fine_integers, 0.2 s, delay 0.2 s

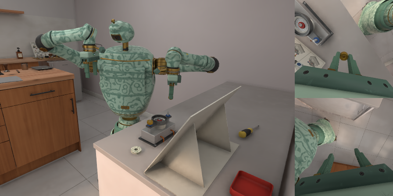R 386 -131 249, -1 0 -100, 99 -17 -1, 65. L 389 300 150, 0 0 -100, -100 0 0, 25. Base. Camera 1313 250 447, -94 -8 -32, -9 100 2
38607,-13128,24888,-23949,-20270,127,6480,38915,30008,15011,22214,-22201,89,2476,0,0,0

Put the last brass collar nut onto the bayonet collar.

38628,-13145,24884,-23947,-20270,126,6480,42489,29626,15424,28976,-12062,12,17,12,-2,-4
